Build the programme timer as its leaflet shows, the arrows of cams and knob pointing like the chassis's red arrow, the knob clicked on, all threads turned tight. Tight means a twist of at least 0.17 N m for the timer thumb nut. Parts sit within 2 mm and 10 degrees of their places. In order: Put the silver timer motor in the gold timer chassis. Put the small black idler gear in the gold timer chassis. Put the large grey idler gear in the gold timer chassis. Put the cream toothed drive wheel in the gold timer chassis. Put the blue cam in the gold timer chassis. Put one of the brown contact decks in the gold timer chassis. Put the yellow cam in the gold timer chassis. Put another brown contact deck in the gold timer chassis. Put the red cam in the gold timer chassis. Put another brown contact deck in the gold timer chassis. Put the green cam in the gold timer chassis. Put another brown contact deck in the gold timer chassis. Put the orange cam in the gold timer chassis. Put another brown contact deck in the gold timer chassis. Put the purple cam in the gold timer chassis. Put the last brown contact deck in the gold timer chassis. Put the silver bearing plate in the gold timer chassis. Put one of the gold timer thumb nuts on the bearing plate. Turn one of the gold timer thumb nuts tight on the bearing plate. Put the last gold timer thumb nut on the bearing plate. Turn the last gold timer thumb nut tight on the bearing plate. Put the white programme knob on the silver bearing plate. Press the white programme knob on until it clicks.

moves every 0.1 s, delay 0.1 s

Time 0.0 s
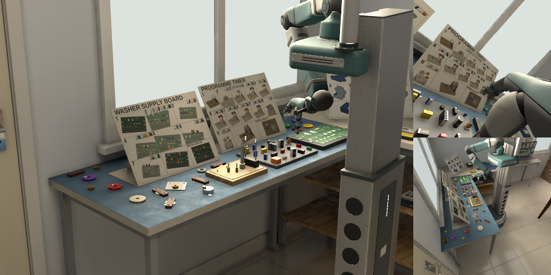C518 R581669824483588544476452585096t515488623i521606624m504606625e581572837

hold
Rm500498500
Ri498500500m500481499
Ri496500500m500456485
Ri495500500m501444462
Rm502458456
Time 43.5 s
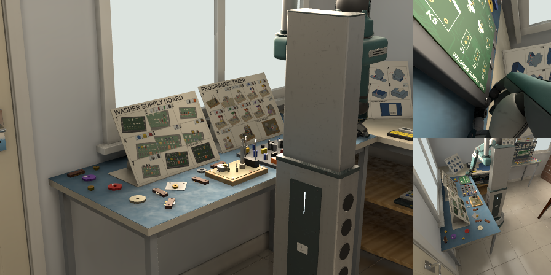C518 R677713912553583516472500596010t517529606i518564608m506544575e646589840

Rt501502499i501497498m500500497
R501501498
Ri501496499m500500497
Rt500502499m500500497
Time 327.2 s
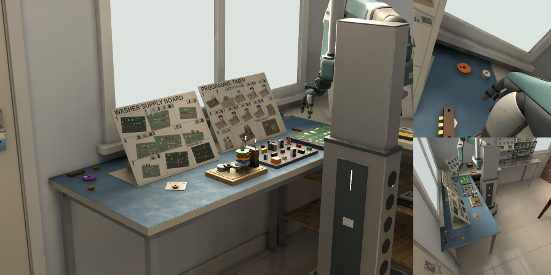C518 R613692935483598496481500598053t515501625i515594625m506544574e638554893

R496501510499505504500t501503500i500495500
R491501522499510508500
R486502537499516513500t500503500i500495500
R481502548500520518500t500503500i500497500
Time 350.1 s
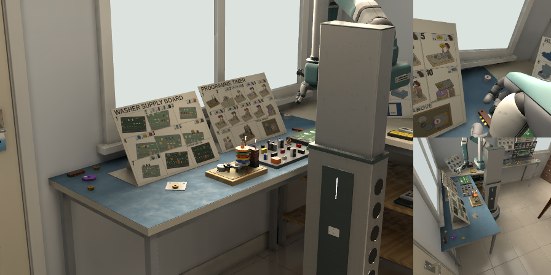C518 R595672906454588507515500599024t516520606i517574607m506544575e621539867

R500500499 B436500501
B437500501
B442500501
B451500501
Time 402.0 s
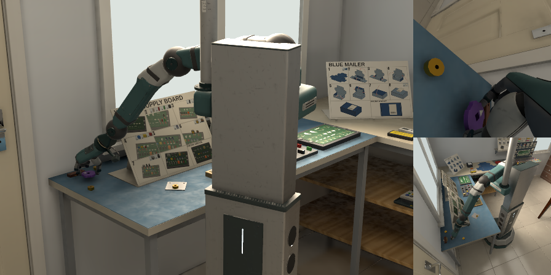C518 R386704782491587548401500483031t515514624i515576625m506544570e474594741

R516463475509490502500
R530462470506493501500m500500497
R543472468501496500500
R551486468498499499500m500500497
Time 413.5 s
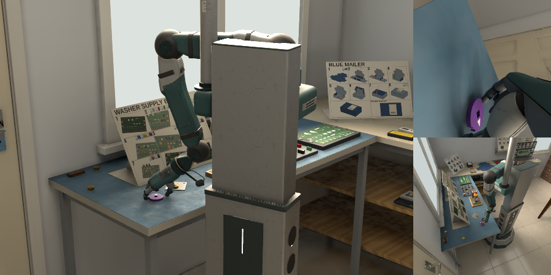C518 R453710736478582553408500461041t515509624i515585625m506544574e468579728

hold
R500500500501499500500i500499500
hold
R500500499501499501500
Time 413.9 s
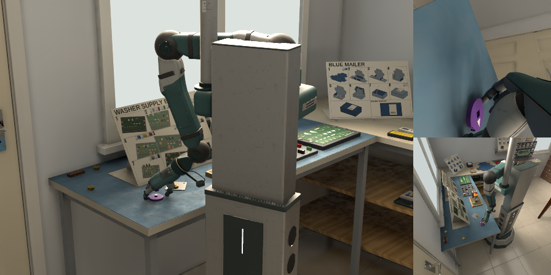C518 R453710736477581554408500460040t515509624i515585625m506544574e468579728

hold
hold
hold
Rt500505500i500494500
hold
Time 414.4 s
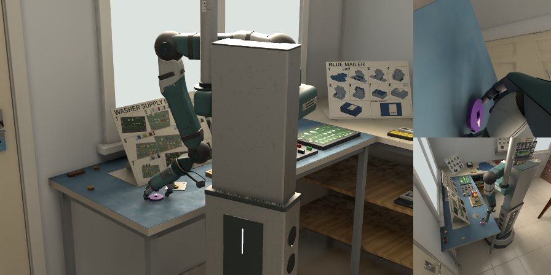C518 R453710736476581554409500460040t515509624i515584625m506544574e468580728

Ri500494500
Rt500504500i500495500
Ri500495500
Rt500504500
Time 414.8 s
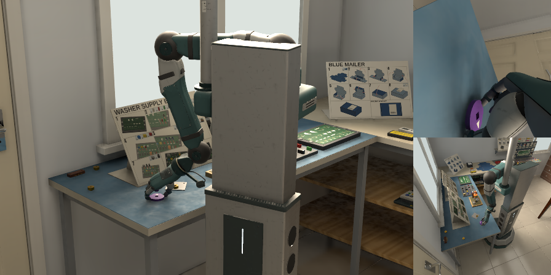C518 R453710736476581554409500460031t515514624i515577625m506544574e468580728

Rt500499500i500501500
R500500500t500502500i500498500m500500499
R499499500498501499500m500500498
R497499500495504497500m500500497
R496498501490509496500t500503500i500497500
R497498502485514495500m500500498
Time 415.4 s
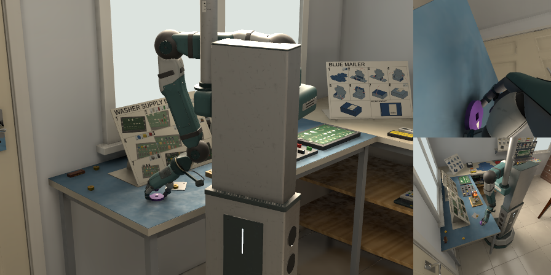C518 R452709736479583552408500462030t515515624i515575625m506544572e468578728

R497498502483517495500
R498498502483519496500
R499499502483520498500
R499499503484520499500
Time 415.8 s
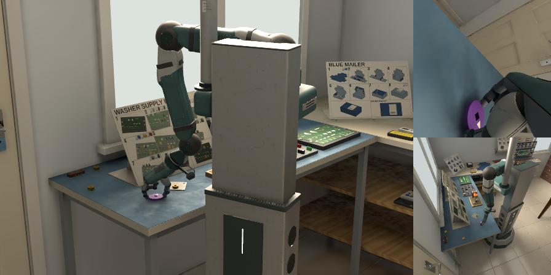C518 R452709736495594534401500484029t515515624i515575625m506544570e469571730

R499499503485521500500
R500499503485521501500
R500499503485521502500
R500500503486521504500
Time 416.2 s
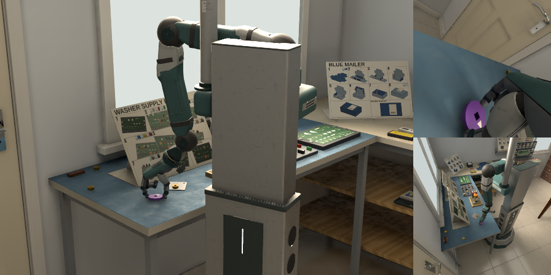C518 R452709736502599512401500515029t515515624i515575625m506544570e470569733

R501500503486521505500
R502500503487521506500
R502500503487521507500
R503501502487521508500
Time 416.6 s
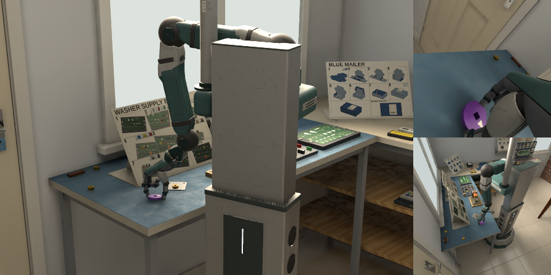C518 R452709737495600491411500545029t515515624i515575625m506544570e471570735

R503501502487520509500
R504501502488519510500
R503501501489517510500
R503501501492513509500
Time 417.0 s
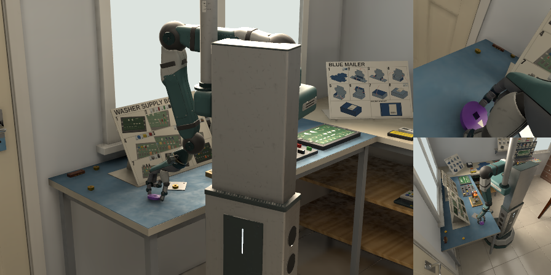C518 R452709737478595477428500569029t515516624i515575625m506544570e471574738

R502501501495508506500
R501500500498503503500
hold
R500500500
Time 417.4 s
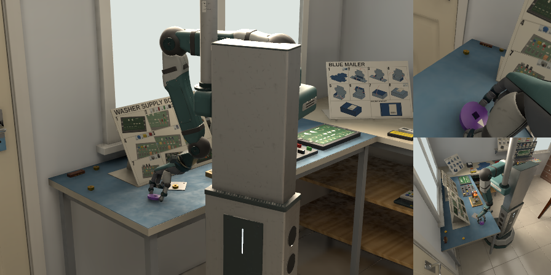C518 R452709737466590473438500578029t515516624i515575625m506544570e472577738

R500500500500500500500
Rt500501500i500499500
Rt500501500i500501500
Rt500498500i500502500
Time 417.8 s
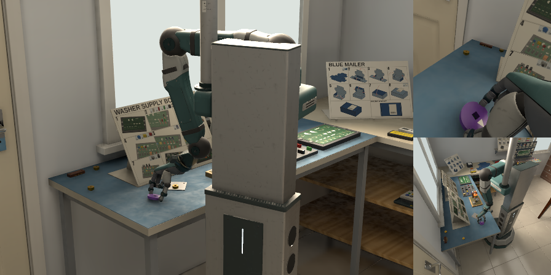C518 R452709737466590473438500578029t515515624i515575625m506544570e472578738

Rt500495500i500504500
Rt500493500i500507500m500500501
Rt500497500m500500502
Rm500500503
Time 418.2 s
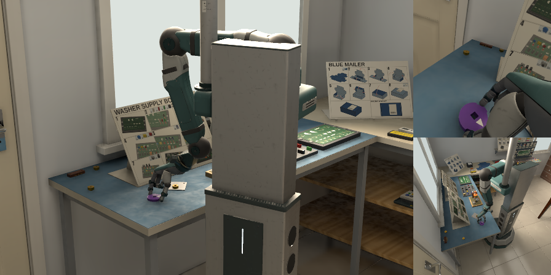C518 R452709737466590473438500578035t515512624i515579625m506544570e472578738

Ri500501500m500500503
hold
R500501500
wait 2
R499500499502497498500t500498500i500501500
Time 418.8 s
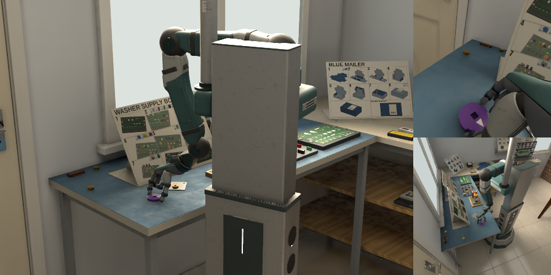C518 R452709737466590473438500578038t515511624i515583625m506544574e472578738

R498500497503494496500
hold
R499500499501498499500t500498500
hold
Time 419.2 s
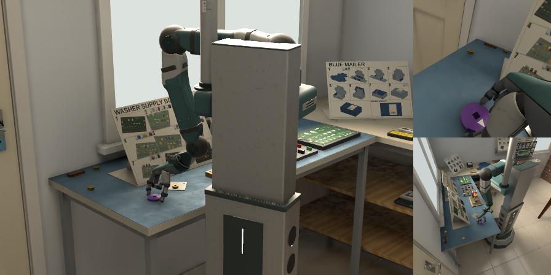C518 R452709736471592474434500575039t515510624i515584625m506544574e471576738

Ri501501500
Rt500505500i500495500
Ri500495500
Ri500495500
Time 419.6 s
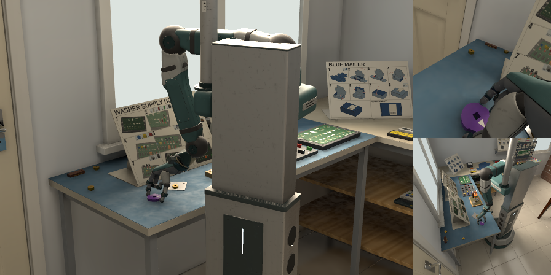C518 R452709736471592474433500575038t515510624i515582625m506544574e471576737

Rt500504500i500495500
Rt500504500i500495500
Ri500495500
Rt500504500i500495500
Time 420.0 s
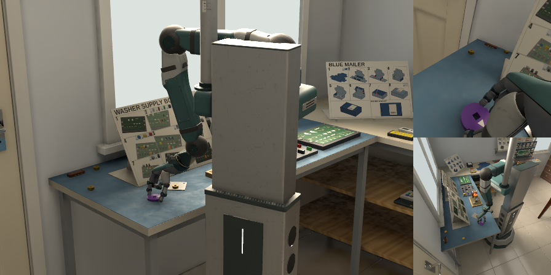C518 R452709736471592474433500575031t515515624i515577626m506544574e471576737

Rt500504500i500499500
Rt500503500i501496500
Rt500506499i501492499m500500498
R500499500t500509499i501490498m500500497
R500491500m500500497
R501481501t501511499i501490498m500500497
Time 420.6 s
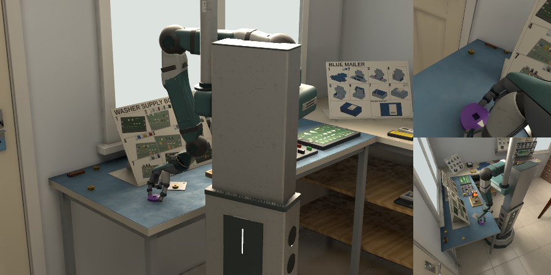C518 R452709736471592474433500575028t515516624i515574626m506544572e471576737

R506475508501501499500m500500497
R513475517502502497500m500500497
R525483531504504495500m500500497
R536492542506505493500
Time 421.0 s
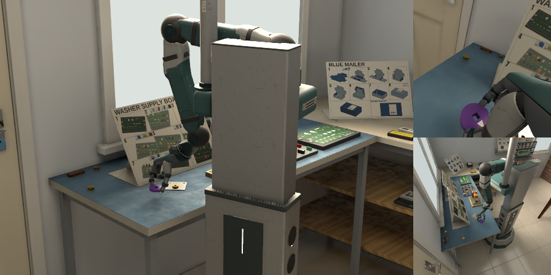C518 R456699742473593477435500576028t515516625i515574625m506544568e476564744

R543498544507505492500m500500497
R543500541507504491500
R536500531505503493500m500500497
R526500520504502495500
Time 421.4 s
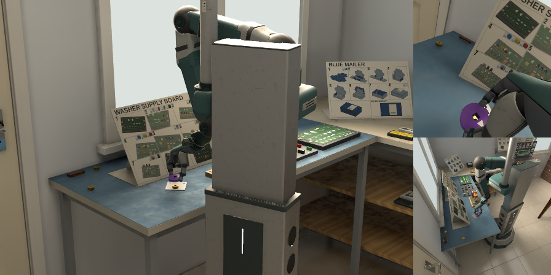C518 R471698757481597486440500580028t515516625i515574625m507544565e484562756

R514500511502501497500
Rm500501499
R502500501
hold
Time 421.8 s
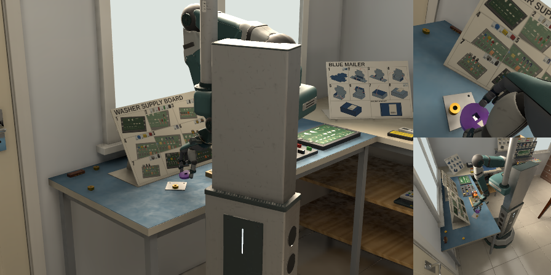C518 R478698763486598489441500581028t515516625i515574625m507544563e488562762

hold
R500496500e500497500
R500489500e500490500
R500482500e500482500
